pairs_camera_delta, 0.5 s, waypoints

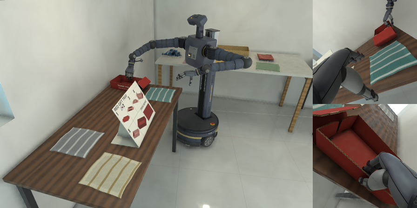R -248 -252 2189, 1 87 50, -24 49 -84, 1, tips 16 38 125, 22 55 125, 4 52 126, -13 51 120, -28 51 109. L 230 -190 1838, -40 76 52, 90 43 7, 96, tips 15 12 123, 21 -105 124, 4 -106 125, -13 -106 121, -28 -103 103. Base. Camera 1703, -1 -87 -50

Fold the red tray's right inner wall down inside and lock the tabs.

R: position x=+0 y=+0 z=+0 grip=+14 thumb thumb_x=+0 thumb_y=-6 thumb_z=+0 index index_x=+0 index_y=+7 index_z=+0 middle middle_x=+0 middle_y=+10 middle_z=+0 ring ring_x=+0 ring_y=+10 ring_z=+1 little little_x=+0 little_y=+12 little_z=+0 | L: position x=+0 y=+0 z=+0 thumb thumb_x=+0 thumb_y=+0 thumb_z=+0 index index_x=+0 index_y=-1 index_z=+0 middle middle_x=+0 middle_y=+0 middle_z=+0 ring ring_x=+0 ring_y=+0 ring_z=+0 little little_x=+0 little_y=-1 little_z=-1 | base forward=+0 left=+0 turn_left=+0.0
